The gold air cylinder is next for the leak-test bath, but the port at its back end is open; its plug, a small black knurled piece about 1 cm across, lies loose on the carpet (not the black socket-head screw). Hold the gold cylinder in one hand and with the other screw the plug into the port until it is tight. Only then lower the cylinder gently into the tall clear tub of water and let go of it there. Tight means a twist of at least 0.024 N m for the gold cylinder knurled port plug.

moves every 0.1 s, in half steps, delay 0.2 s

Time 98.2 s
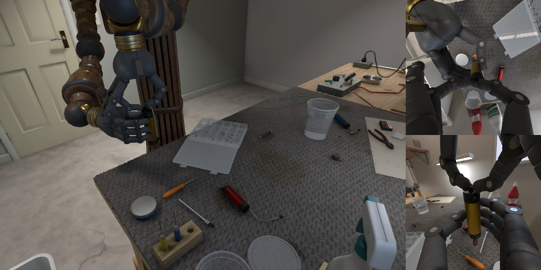C532 R460577384594500465465500406022t500480644i523519646m500519646r477519646e389549484 L458565384501600500590499544011t500516629i523408638m500487630r477408637e471520467

L500498500502418500500t500499500i500491493r500492494
L502498500500402498500i500493494r500494495
L502500502500400498500r500496497
L500500500498398498500i500497498
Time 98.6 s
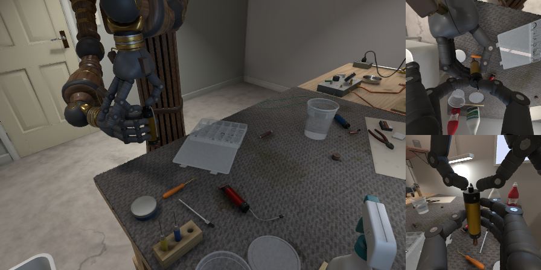C532 R460577384594500465465500406022t500480644i523519646m500519646r477519646e389549484 L459565383501600502564498577013t500517628i523401633m500486630r477401632e471519466

L500500500498398498500
L500498502498398498500
L502498502498398498500r500498498
L500500500500424500500r500498498
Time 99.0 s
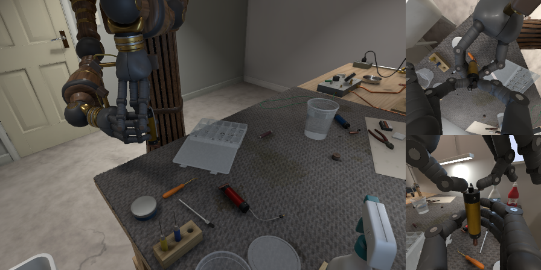C532 R459577384594500465465500406022t500480644i523519646m500519646r477519646e389549484 L459565383501600502493498600013t500516628i523397629m500486630r477399631e471519466

L500500500500466500500
L500498500500492500500
L500498502
Lm500501500r500498498
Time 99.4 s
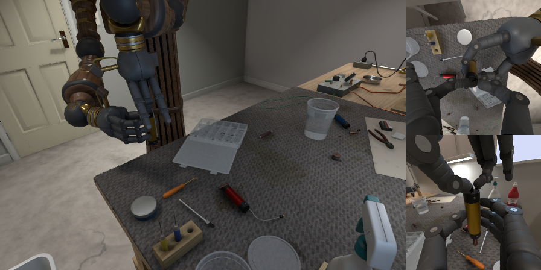C532 R459577384594500465465500406022t500480644i523519646m500519646r477519646e389549484 L459566383501600502450499587013t500516628i523398629m500486630r477399631e472519466

Lt500495500m500505500
hold
Lm500505500
Lt500499500m500505500
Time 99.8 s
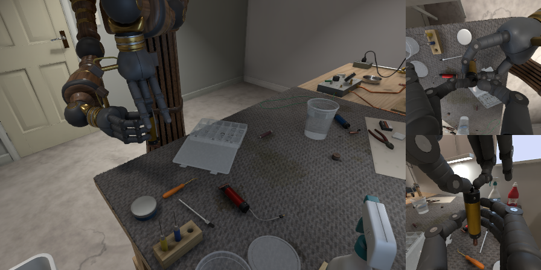C532 R459577384594500465465500406022t500480644i523519646m500519646r477519646e389549484 L459565383501600502450499587009t500514628i523398629m500488631r477400631e472519466

Lt500502500m500505500
Lt500499499m500503498r500498498
Lt500497498i500503502m500504497r500500499
Lt500495498i500504503m500504497r500501500
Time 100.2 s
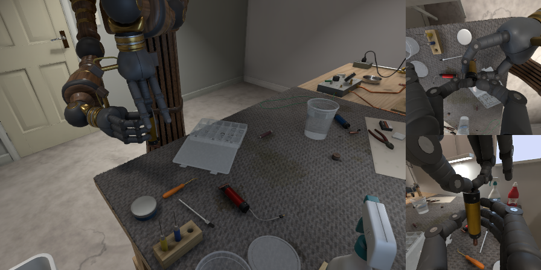C532 R459577384594500465465500406022t500480644i523519646m500519646r477519646e389549483 L459565383501600502450499587004t500514629i523398629m500492631r477400632e472519466

L498500502498526500500i500505504
L498500502498568500500i500504504r500499499
L498500502500594500500i500504503
L500498500500602502500
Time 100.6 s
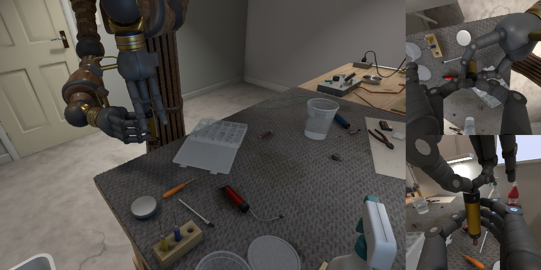C532 R459577384594500465465500406022t500480644i523519646m500519646r477519646e389549484 L459565383501600501464499593002t500512628i523402633m500492630r477405635e471519467

L500498500500604502500i500501500
L500500502500604500500i500501500
L500500502502604500500
L500500502502604500500t500496498i500501501m500506497r500498498
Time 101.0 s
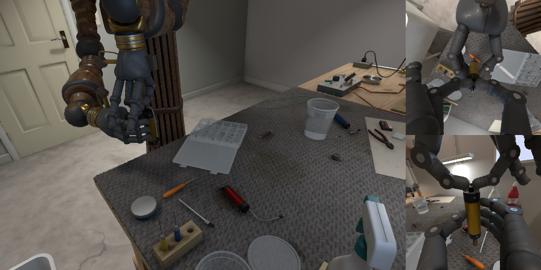C532 R460577384594500465465500406022t500480644i523519646m500519646r477519646e389549483 L459565383501600500539499592002t500512629i523405635m500492630r477405636e471520467

L500500500500590500500i500501502
L500500500500552500500
Lt500495497i500504503m500508496r500497498
Lt500494497i500500499r500497498
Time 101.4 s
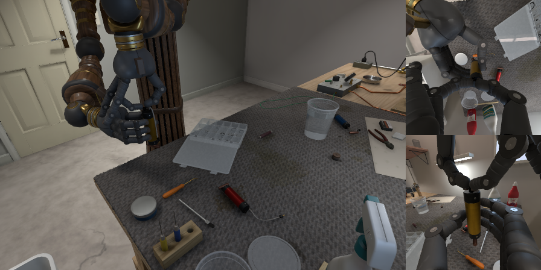C532 R459578384594500465465500406022t500480644i523520646m500519646r477519646e389549483 L458565384501600500589499546002t500512629i523405636m500492630r477407637e471520467

Li500498499m500509495r500498498
Lt500496498i500498499m500506497r500499500
Lt500499499i500501501m500502499r500501501
Lt500501500m500499500
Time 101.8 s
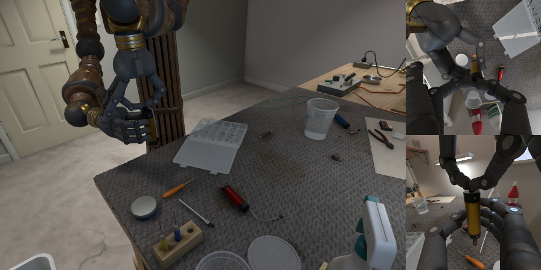C532 R459578384594500465465501406022t500480644i523520646m500519646r477519646e389549483 L459565384501600501590499543002t500512629i523406636m500492630r477406636e471520467

Lt500503500m500497500
Lt500504500m500496500
Lt500504500m500496500
Lt500504500m500497500
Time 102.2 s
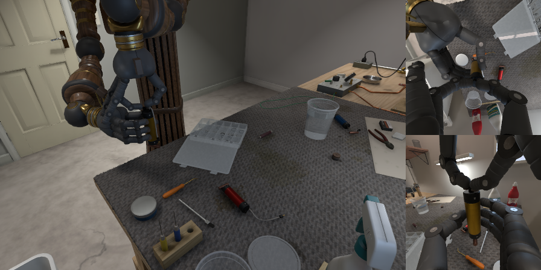C532 R459577384594500465465500406022t500480644i523519646m500519646r477519646e389549483 L459565384501600500590499543005t500514628i523408638m500491630r477406637e471520467

Li500497498m500497500r500498499
L500500502500488500500t500501500i500494495r500495496
L500500500502450500500t500499500i500492494r500495496
L500498500502416500500t500499501i500493494
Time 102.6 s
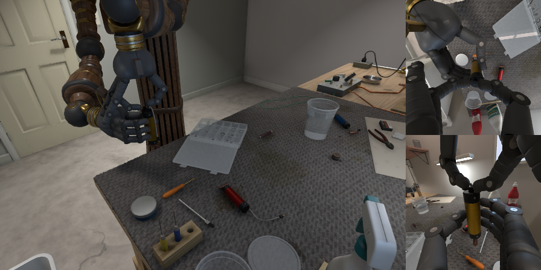C532 R460577384594500465465500406022t500480644i523519646m500519646r477519646e389549484 L459565384501600501590499544012t500517628i523407637m500487630r477406636e471520467

L502498498500402500500r500496496
L502500500500402500500i500497497r500496496
L502498500500402498500m500499500
L500498502500414498500
